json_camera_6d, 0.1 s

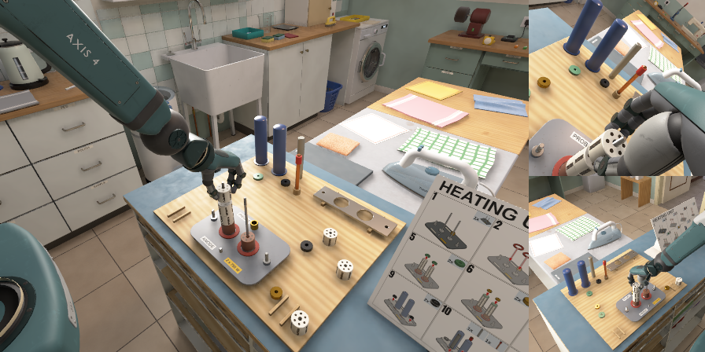R -94 34 673, -3 77 64, 73 -42 54, 26, tips 15 27 124, 24 69 126, 7 68 125. Base. Camera 592, -2 -80 -60
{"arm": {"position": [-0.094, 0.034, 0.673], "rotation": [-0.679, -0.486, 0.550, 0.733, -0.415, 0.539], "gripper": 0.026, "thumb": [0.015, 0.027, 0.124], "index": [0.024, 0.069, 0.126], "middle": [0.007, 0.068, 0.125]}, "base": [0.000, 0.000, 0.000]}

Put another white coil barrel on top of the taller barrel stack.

{"arm": {"position": [-0.094, 0.041, 0.678], "rotation": [-0.679, -0.486, 0.550, 0.733, -0.416, 0.538], "gripper": 0.013, "thumb": [0.015, 0.028, 0.124], "index": [0.024, 0.068, 0.125], "middle": [0.007, 0.068, 0.125]}, "base": [0.000, 0.000, 0.000]}
